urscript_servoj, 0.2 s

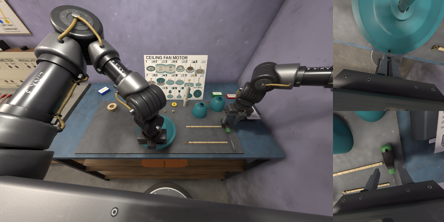R joints 108 38 -125 105 -64 8 -29, 512 -306 79, 0 0 -100, 7 -100 0, 50. L joints 108 4 -114 136 -61 -3 44, 327 83 88, 0 0 -100, 10 -100 0, 8. Torso joints 696. Base. Head 6 50. Camera 127 8 587, 64 6 -77, 10 -100 0
servoj([1.8828, 0.6632, -2.1737, 1.8404, -1.1129, 0.1323, -0.5104]) # right
rq_move(139) # right
servoj([1.8899, 0.0648, -1.9953, 2.3791, -1.0651, -0.0543, 0.7605]) # left
rq_move(237) # left
set_torso([0.696])
set_base([0.000, 0.000, 0.0000])
set_head([0.0991, 0.8716])

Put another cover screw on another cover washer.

servoj([1.8892, 0.0655, -1.9957, 2.3781, -1.0650, -0.0548, 0.7589]) # left
rq_move(255) # left
set_base([0.000, 0.000, 0.0001])
